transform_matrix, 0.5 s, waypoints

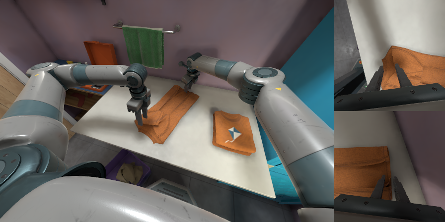R 805 80 33, 27 7 -96, 85 -49 20, 30. L 418 255 82, -7 4 -100, 100 -3 -7, 43. Base. Head 18 50. Camera 129 26 571, 61 20 -77, 31 -95 0
right matrix: 0.457 0.848 0.269 0.805 0.869 -0.490 0.065 0.080 0.187 0.204 -0.961 0.033; gripper: 0.030
left matrix: 0.031 0.997 -0.072 0.418 0.999 -0.028 0.043 0.255 0.041 -0.073 -0.996 0.082; gripper: 0.043
base: 0.000 0.000 0.000
head: 0.313 0.874

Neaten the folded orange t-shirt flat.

right matrix: 0.695 0.672 0.256 0.790 0.688 -0.725 0.038 0.090 0.211 0.150 -0.966 0.070; gripper: 0.033
